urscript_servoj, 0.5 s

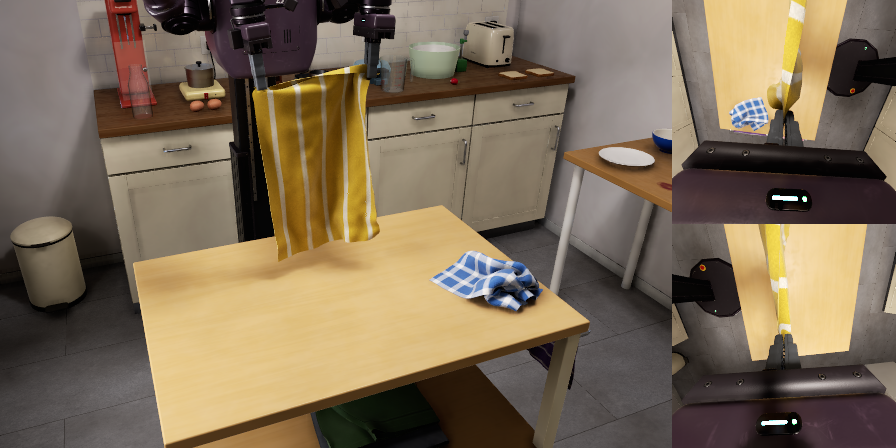R joints 129 31 -110 90 -84 31 56, 531 -147 1289, 8 9 -99, 100 0 8, 2. L joints 136 24 -121 90 -72 39 64, 534 103 1291, 9 -8 -99, -100 0 -9, 3. Torso joints 881. Base. Camera 1700 -455 1597, -82 33 -47, 38 93 0
servoj([2.2470, 0.5343, -1.9277, 1.5656, -1.4614, 0.5484, 0.9844]) # right
rq_move(251) # right
servoj([2.3700, 0.4127, -2.1059, 1.5794, -1.2591, 0.6738, 1.1184]) # left
rq_move(249) # left
set_torso([0.881])
set_base([0.000, 0.000, 0.0000])

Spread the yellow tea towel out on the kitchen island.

servoj([2.2461, 0.5374, -1.9319, 1.5625, -1.4614, 0.5480, 0.9777]) # right
rq_move(255) # right
servoj([2.3668, 0.4032, -2.1058, 1.5703, -1.2593, 0.6765, 1.1189]) # left
rq_move(243) # left
set_base([0.006, -0.011, 0.0020])
